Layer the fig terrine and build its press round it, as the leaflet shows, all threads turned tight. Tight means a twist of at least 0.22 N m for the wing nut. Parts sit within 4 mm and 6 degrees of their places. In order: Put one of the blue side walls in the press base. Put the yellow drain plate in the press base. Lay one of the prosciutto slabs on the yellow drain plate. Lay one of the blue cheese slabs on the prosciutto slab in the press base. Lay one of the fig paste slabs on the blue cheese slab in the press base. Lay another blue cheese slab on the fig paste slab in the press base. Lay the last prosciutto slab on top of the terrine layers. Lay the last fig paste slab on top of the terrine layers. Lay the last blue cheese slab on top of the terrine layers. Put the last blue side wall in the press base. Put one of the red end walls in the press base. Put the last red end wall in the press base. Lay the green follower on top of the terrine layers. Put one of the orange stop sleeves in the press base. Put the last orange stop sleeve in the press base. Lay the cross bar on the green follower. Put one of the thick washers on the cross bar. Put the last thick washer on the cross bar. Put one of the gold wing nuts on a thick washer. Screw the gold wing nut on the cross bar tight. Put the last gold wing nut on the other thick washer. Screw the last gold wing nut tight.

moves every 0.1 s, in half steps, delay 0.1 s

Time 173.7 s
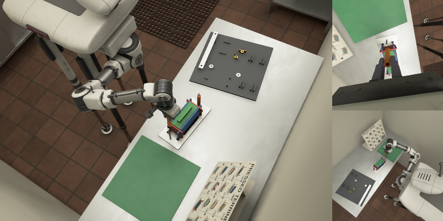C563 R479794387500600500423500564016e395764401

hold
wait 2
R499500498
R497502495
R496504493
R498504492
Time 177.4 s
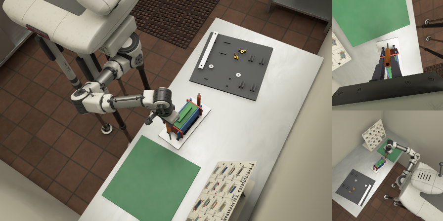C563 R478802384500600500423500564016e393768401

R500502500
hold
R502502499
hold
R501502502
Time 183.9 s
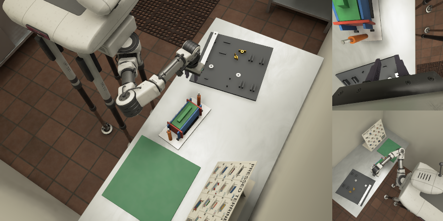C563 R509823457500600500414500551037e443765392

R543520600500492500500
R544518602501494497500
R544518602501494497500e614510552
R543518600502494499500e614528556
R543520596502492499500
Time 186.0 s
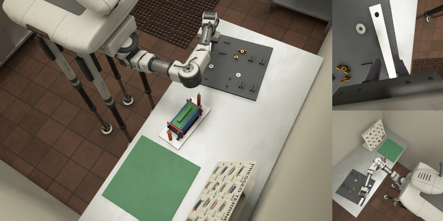C563 R534842514499600500409500541037e506774428

R502528508
R500524500
R500520500502500499500
R500512500
hold
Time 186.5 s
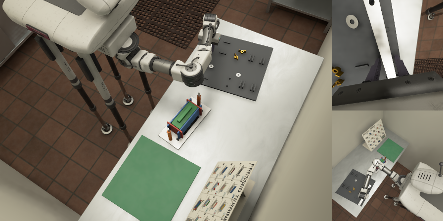C563 R535848516500600500409500541037e509777431

hold
R502500499500500500463
hold
R500500500
hold
hold
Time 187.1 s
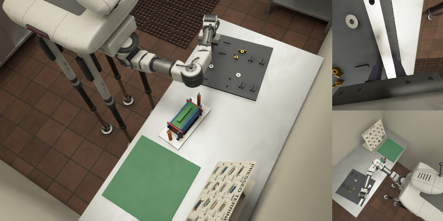C563 R535848516500600500409500541025e508777431

hold
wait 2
R500480500
R499460494
R488452465500502500500
R477456432500504500500e450472442
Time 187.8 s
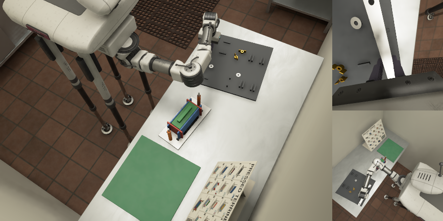C563 R534842513500600500409500541025e506775428

R468460409500506500500e432472424
R465464402498508501500e423478421
R465468402498508501500e417486422
R467468401498508501500e410490426
R466468399498508501500e407494433
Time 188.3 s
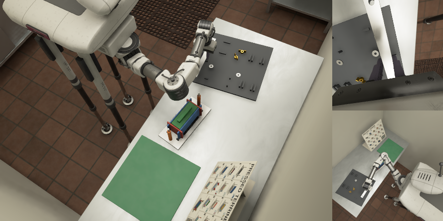C563 R527834491500600500411500546025e490770412

R464468400498508501500e400494437
R464468400500508500500e398502445
R464468400500508500500e392502451
R466470399500508500500e393504460
R467470401498508501500e398506468
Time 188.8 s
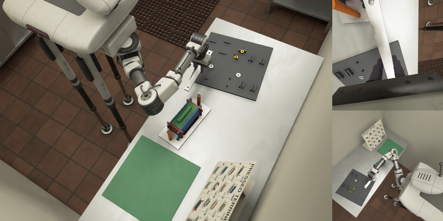C563 R517825465501600500415500553025e464770396

R467468401498508501500e400510475
R465468402498506501500e401512481
R464468400501506502500e403512487
R465468402501508502500e409512493
R467468401498508501500e409488504
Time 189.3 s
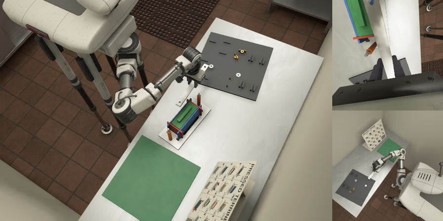C563 R508817439500600501418500558025e437773389

R467470401498508501500e410474513
R466474403498510501500e421484513
R470482408500510500500e437504508
R475496421e450502510
R479508440e457484515
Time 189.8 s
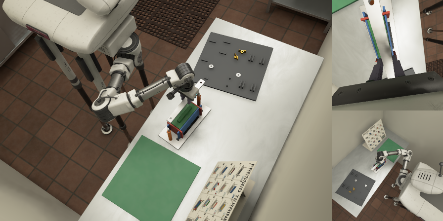C563 R500811414500600501423500564025e416771391

R486516462e471482513
R493516481
R498512492
hold
hold
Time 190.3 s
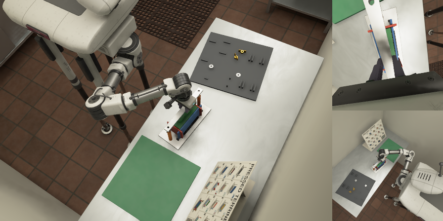C563 R497815407500600500423500564025e409770394

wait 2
R500500500
R500504500502502499500
R499508498
R499510498
R500510500
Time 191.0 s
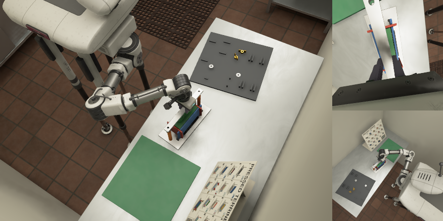C563 R497816407501600501424500565025e408771393

R500510500
R500510500
R500508500
R500508500
R500508500
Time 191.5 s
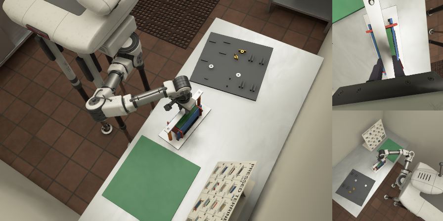C563 R497819407501600501424500565025e408772393

R500510500
R500510500
R500508500
R500504500500498500500
R500502500
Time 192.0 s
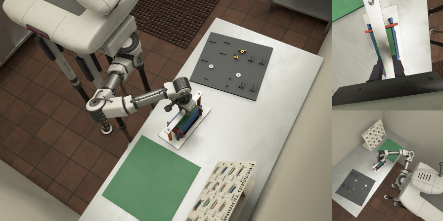C563 R497821407501600501424500565025e408774393

R501502502500502500500
hold
R500500500500498500500
R499500498500498500500
R499502498500502500500
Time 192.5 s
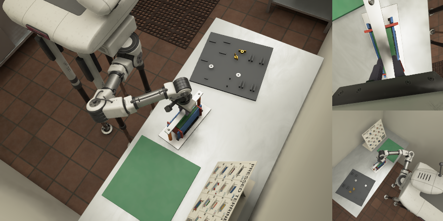C563 R497822407500600501423500564025e408774392

R500502500
R500502500500500500500
R500502500500498500500
R500504500
R501506502500500500500
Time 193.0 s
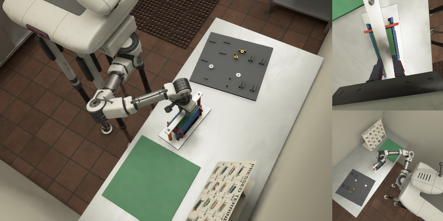C563 R497823407500600501423500564025e408775392

R501508502
Re498496501
hold
hold
hold
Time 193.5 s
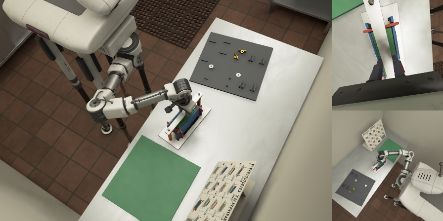C563 R497824407501600501424500564025e408775392

R500500500500500500510
hold
hold
hold
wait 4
R500486500
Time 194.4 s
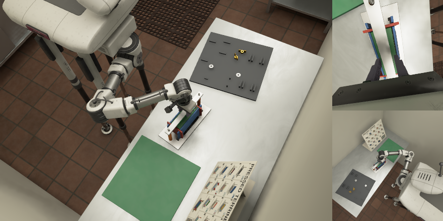C563 R497824407501600501424500564035e408775392

R500470504500500500497
R507458534500502500500
R515460566500506500500e528462504
R519476592500516500500e541454505
R519494603500522500500e547458504
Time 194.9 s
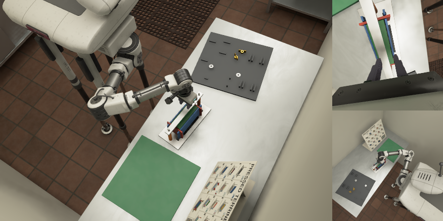C563 R499816416501600501426500567032e411770393

R518508606500524500500e557468500
R521514607500522500500e576496491
R527520605502522499500
R534524601502522499500e600506495
R539526598500522500500e613506501
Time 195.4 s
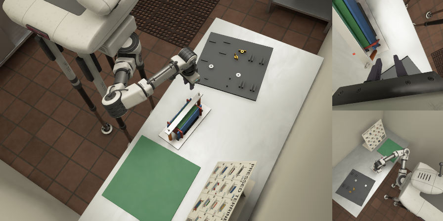C563 R505819443500600500441500581032e428764392

R546528594500522500500e618504509
R553532590502522499500e622518514
R558536587502522499500e622522523
R563540583502520499500e616510536
R564540578500520500500
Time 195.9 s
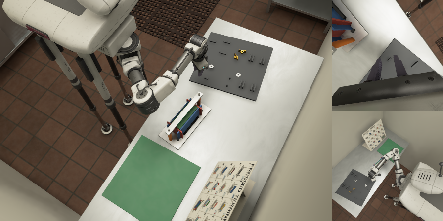C563 R518827467500600500458500591032e460766395

R564538573500522500500
R561538568501524497500
R552534557501518497500e569506544
R541530543502512499500e553508536
R528522530e535506526
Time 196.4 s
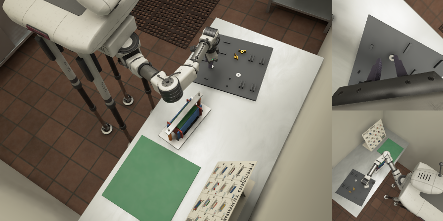C563 R534838486500600500475500597032e487768410

R516518518e521508515
R508508509e509504506
Re503502501
hold
hold
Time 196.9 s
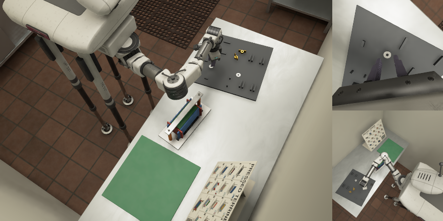C563 R537840488500600500476500597032e490769412

R499522498
R499542498
R500544500
R500532500
R500516500
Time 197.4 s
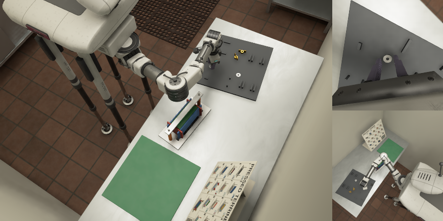C563 R537847488500600500476500597032e491772411

hold
hold
R500500500500500500484
hold
hold
hold
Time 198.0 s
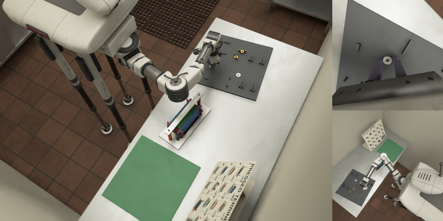C563 R536849488500600500476500597023e491773411

hold
hold
R500500500500500500493
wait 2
R500488500
R500476496
R490460473500496500500e469474484
R481452446498488501500
R472446423498478501500
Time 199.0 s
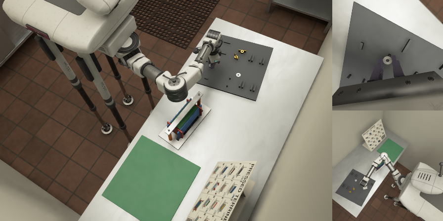C563 R536844486500600500475500597023e489771410

R471444415498470501500
R468446409498468501500e412490453
R468446409498470501500e411490458
R467446408498470501500e410494464
R468446409499472503500e412500467
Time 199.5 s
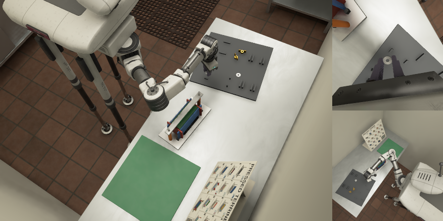C563 R527828462500600500450500587023e462767396

R470446408499472503500e415504472
R468448409498470501500e421506478
R469452416498468501500e431510484
R473458422498468501500e442510489
R478470434499478503500e453508492
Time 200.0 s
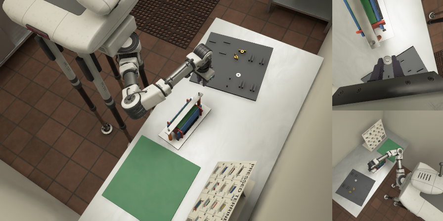C563 R519815439500600500428500570023e443770391

R482484448498490501500e462504495
R490502469
R497514488
R500514500
hold
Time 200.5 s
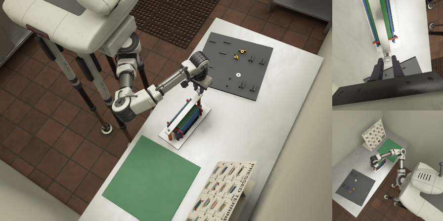C563 R516813429500600499423500564023e437771390

hold
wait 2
R500502500
R502504499503500501500
R501506497
R501508497
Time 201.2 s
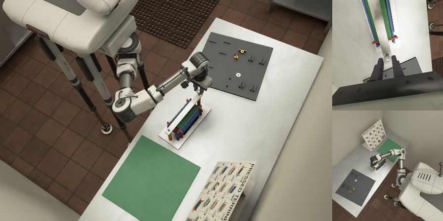C563 R516814430499600499424500564023e437772390

R500510500
R500510500
R500508500
R500506500
R500504500
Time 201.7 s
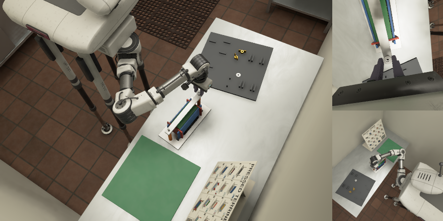C563 R516816429499600500424500564023e437773389

hold
R498502501
R501502502
R500502500
hold
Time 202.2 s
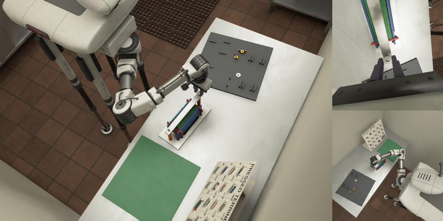C563 R516817429499600500423500564023e437774389

R499504498
R500508500
R500510500
R500510500
R500510500
